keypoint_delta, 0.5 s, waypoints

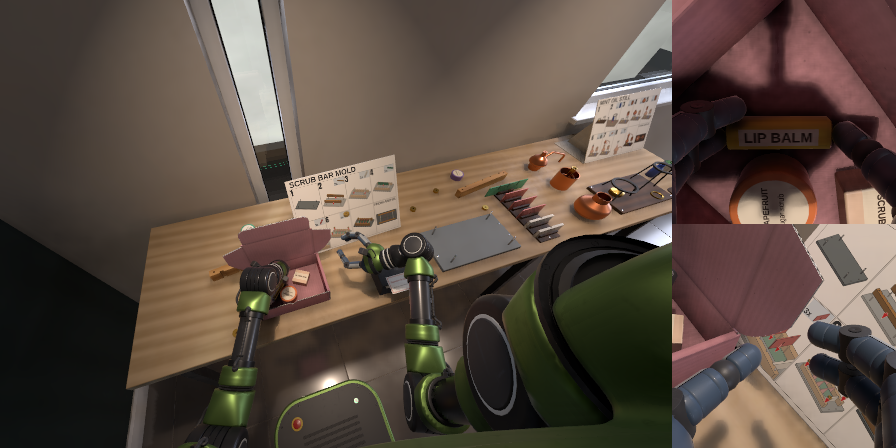R 26 693 451, -75 31 59, 39 -51 76, 30, tips 0 -23 145, 12 23 146, -12 24 146. L -205 831 372, -17 98 9, 46 0 89, 62, tips 0 40 145, 12 -32 146, -12 -45 146. Base. Camera 857, 0 79 62, 100 0 0

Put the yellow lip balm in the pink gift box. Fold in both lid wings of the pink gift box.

R500500500507491512494508487t500507499i500493498m500493498 L500420479507493530458493529t500506500i500486500m500499500 B500501500
